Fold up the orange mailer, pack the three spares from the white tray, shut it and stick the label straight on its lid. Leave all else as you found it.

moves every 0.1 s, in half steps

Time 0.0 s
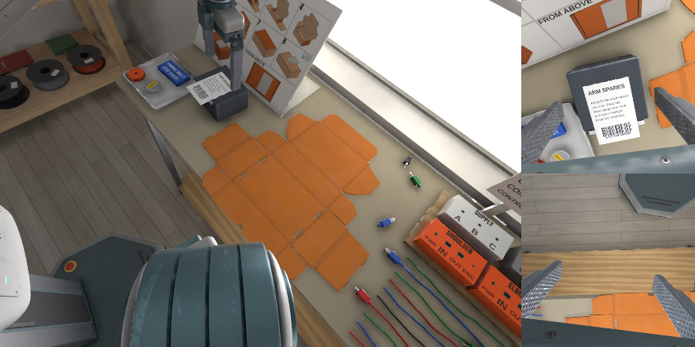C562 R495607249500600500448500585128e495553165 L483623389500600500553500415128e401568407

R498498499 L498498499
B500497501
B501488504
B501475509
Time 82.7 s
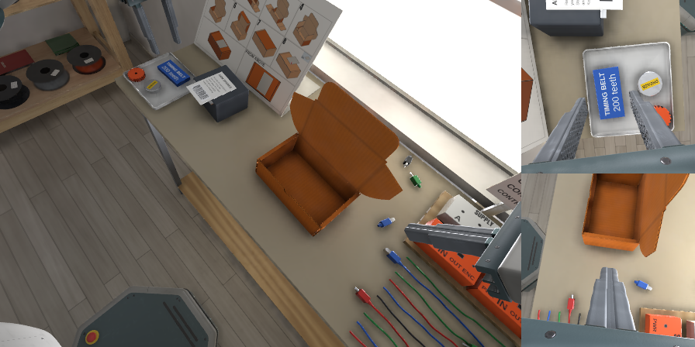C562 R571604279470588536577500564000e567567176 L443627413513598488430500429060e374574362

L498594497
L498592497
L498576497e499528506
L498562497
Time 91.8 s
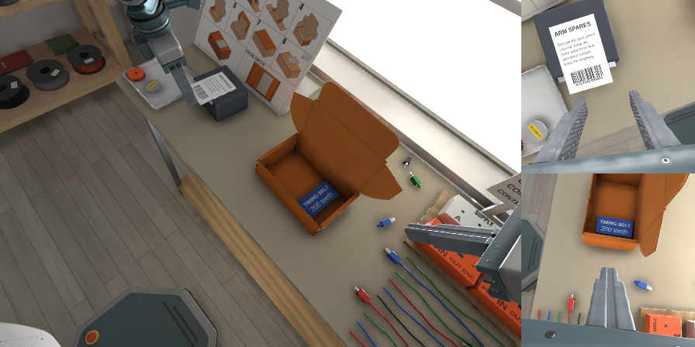C562 R571604279470588536577500564000e567567176 L461622369516598508547500411060e367561358

L374502590501510502500e400546493
L378506594501508502500e410544490
L382510599501506502500e424540489
L390516606
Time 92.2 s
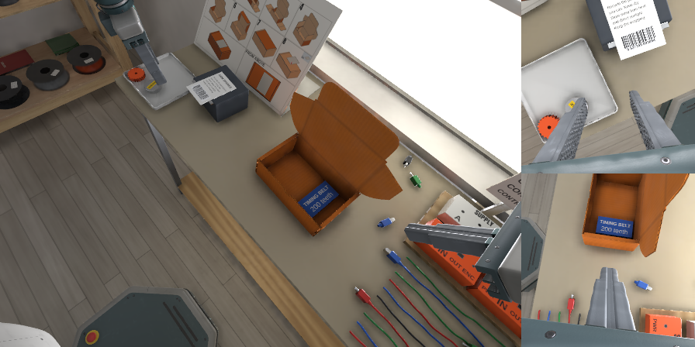C562 R571604279470588536577500564000e567567176 L440623386516598507542499409060e350569356

L401520604501502502500
L432516575
L464508539
hold
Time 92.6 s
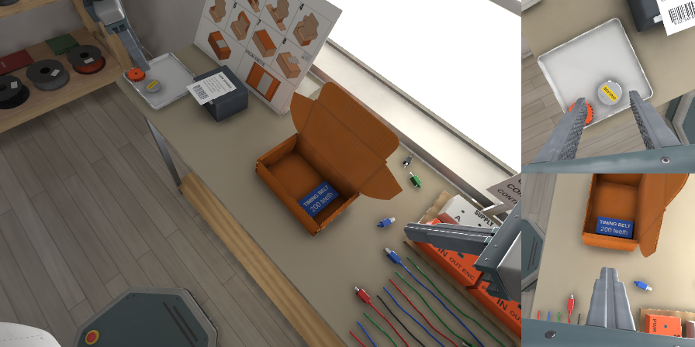C562 R571604279470588536577500564000e567567176 L429626398516598507541499409060e344575355

hold
hold
L500498497500500500500
hold
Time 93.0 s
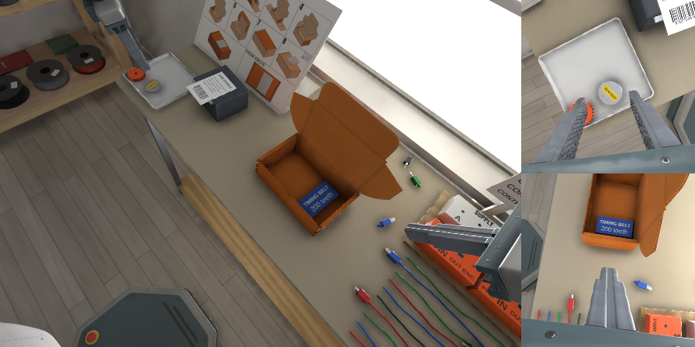C562 R571604279470588536577500564000e567567176 L429626398516598507542500409060e344575355

hold
L500534497
L501568494
L499592496e495528504
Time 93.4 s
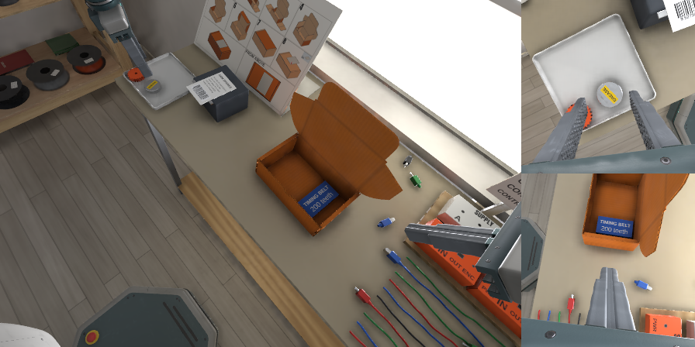C562 R571604279470588536577500564000e567567176 L430633398516599507542500409060e343577355

L499590496e498526504
L499576496e500518503
L499562496
L500544497
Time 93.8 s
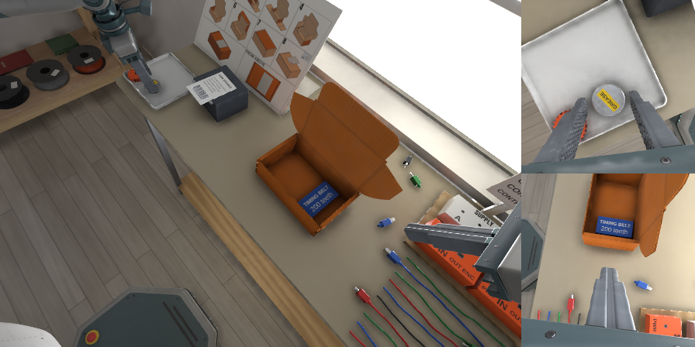C562 R571604279470588536577500564000e567567176 L430646398516599507542500409060e342580355

L500528497
L500516497
hold
hold
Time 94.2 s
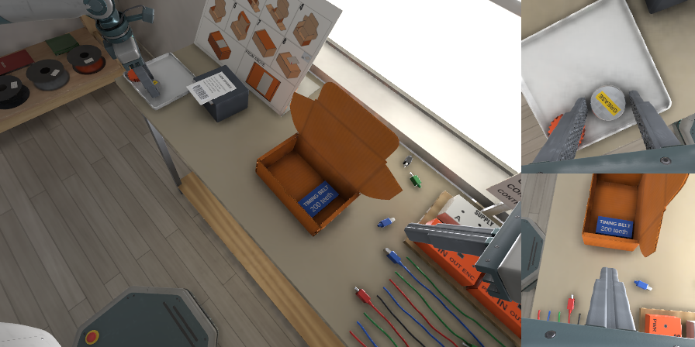C562 R571604279470588536577500564000e567567176 L430650398516598507542500409060e342582355

hold
L498496497500500500492
hold
L499496498500500500492
L500498497500500500492
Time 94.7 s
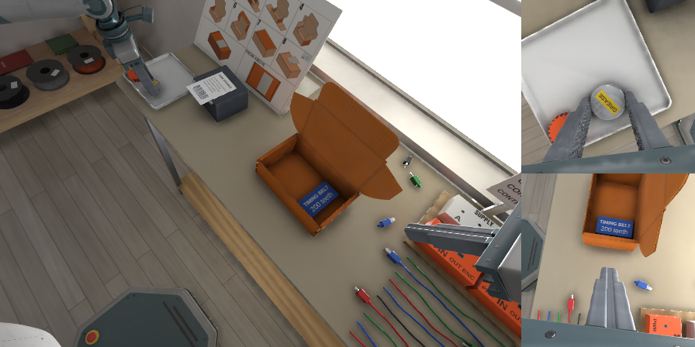C562 R571604279470588536577500564000e567567176 L429649397516598507542500409048e342582355

L500498497500500500492
hold
L500498497500500500492
hold
L500472497
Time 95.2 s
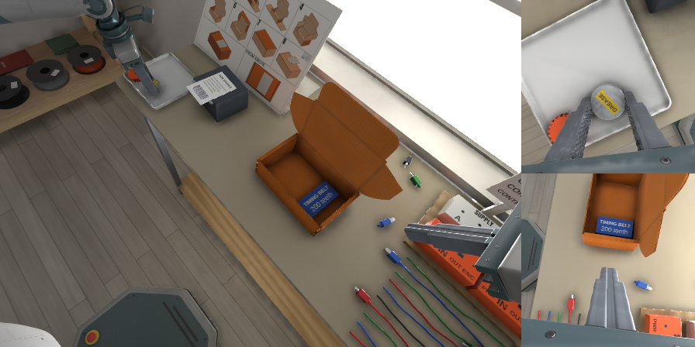C562 R571604279470588536577500564000e567567176 L430649397516599507542500409046e342582355

L500426497
L506384495
L517364486500498500500e527450502
L542380472501496502500e545440505
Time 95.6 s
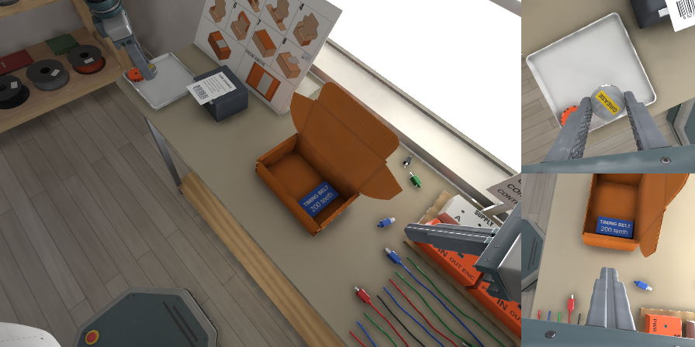C562 R571604279470588536577500564000e567567176 L431632397516598507542499409046e343578355

L574412452501494502500
L601448438501492502500
L616476428500490500500
L622490426499490498500e598458514
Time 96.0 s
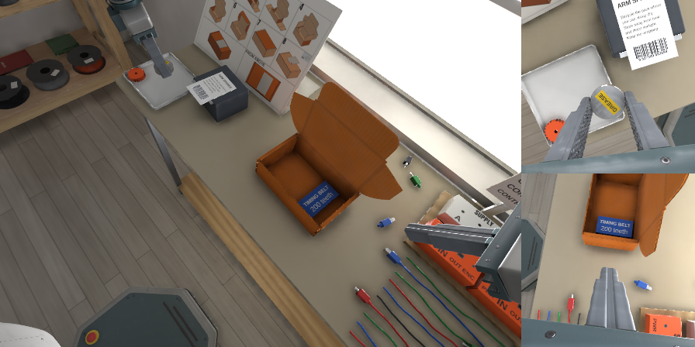C562 R571604279470588536577500564000e567567176 L448623387515599508547501412046e355569357

L623496423499490498500e603458510
L623496423499490498500e610460507
L624498422500490500500e615464503
L626498423500490497500e620468499
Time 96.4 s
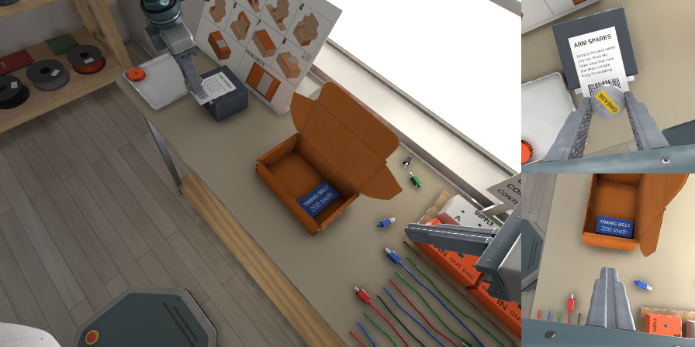C562 R571604279470588536577500564000e567567176 L469623374514599509552500415046e372562358

L624498425499490498500e622470493
L623496423500488497500e625472487
L621496424500488500500e629478482
L623498423502490499500e631480475
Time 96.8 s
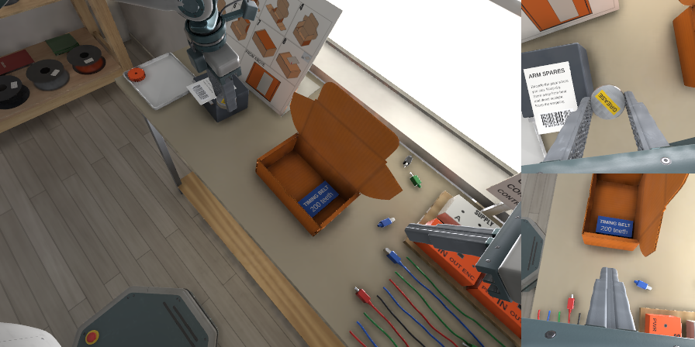C562 R571604279470588536577500564000e567567176 L490623362513599510558500418046e392556356

L624498425502490499500e633482468
L624498425500490497500e631486462
L621498424500490497500e630492458
L620502423e628498452
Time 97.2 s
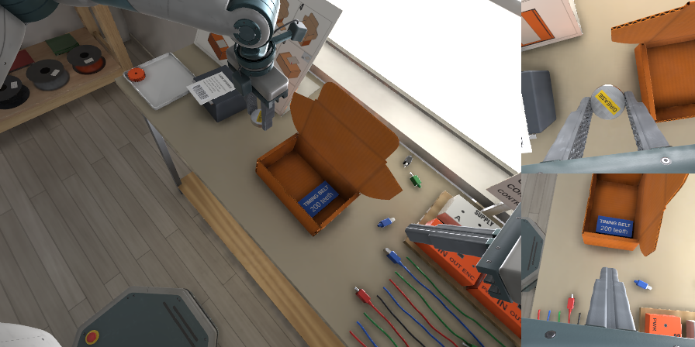C562 R571604279470588536577500564000e567567176 L511623349513599511562500422046e414553350

L619504421500496497500e629502446
L617506419e626508440
L616508418e624512435
L606518421
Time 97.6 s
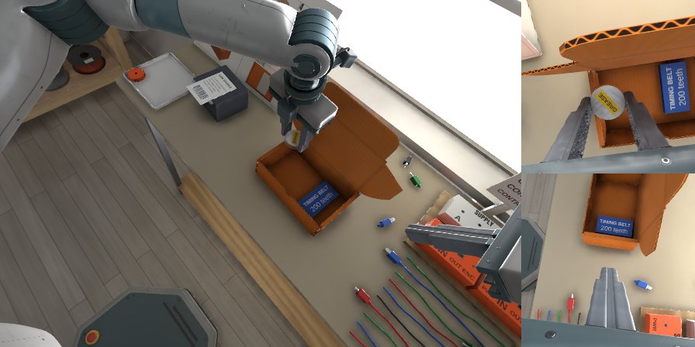C562 R571604279470588536577500564000e567567176 L531624336513599511563500423046e435553341

L591534428
L563538445
L534526468
L511510488499498498500
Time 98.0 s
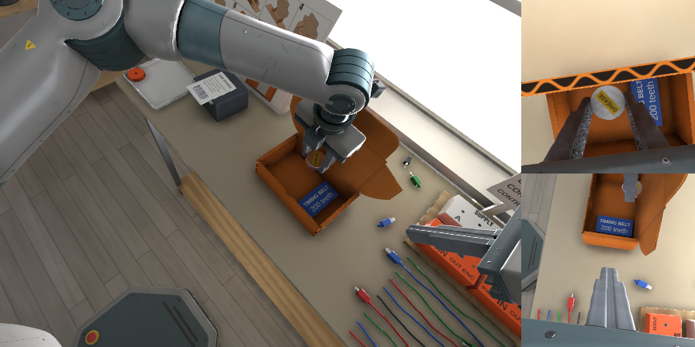C562 R572604278470588536577500564000e567567176 L542630327513598511563500423046e448557333

hold
hold
hold
L497530500500502500490
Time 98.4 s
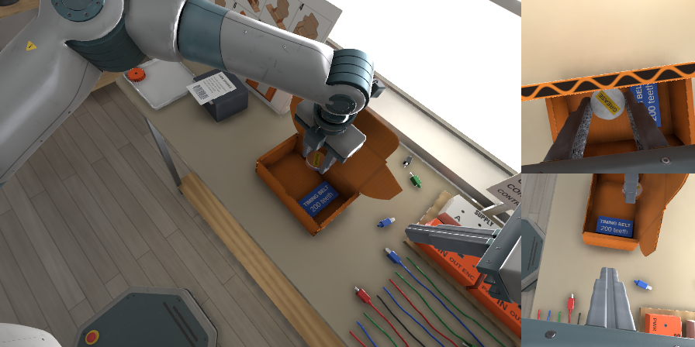C562 R571604278470588536577500564000e567567176 L542630327514598511564499423046e448558333

L497560500e509528505
L496582501e512540508
L496582501
L496570501
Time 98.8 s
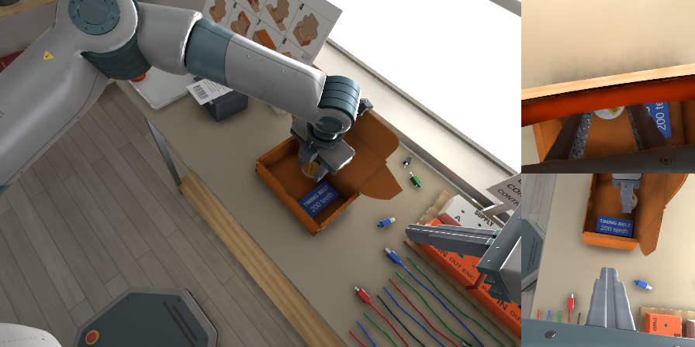C562 R572604278470588536577500564000e567567176 L542643327513599511563500423046e449562334

L497556500
L497534500
L497516500502500499510
L497502500502500499509
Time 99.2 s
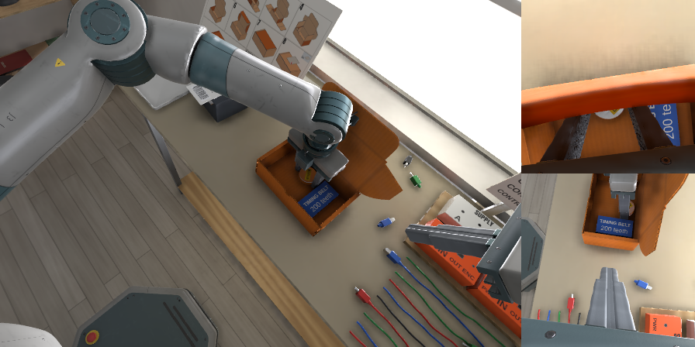C562 R571604278470588536577500564000e567567176 L542649327514598511563500423056e450567336

hold
hold
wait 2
L497490500
L497450500
